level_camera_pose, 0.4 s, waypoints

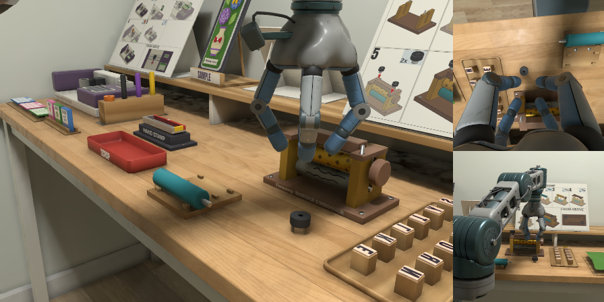R 106 156 512, 0 100 0, 17 0 99, 46, tips 0 -33 158, 32 0 157, 0 32 157, -33 0 157. Base. Camera 280, 0 32 95, 100 -1 0
R526539378500600500517500599046t500500500i500500500m500500500r500500500 B500500500

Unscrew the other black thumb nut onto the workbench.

R528534386500600500584500554046t500501500
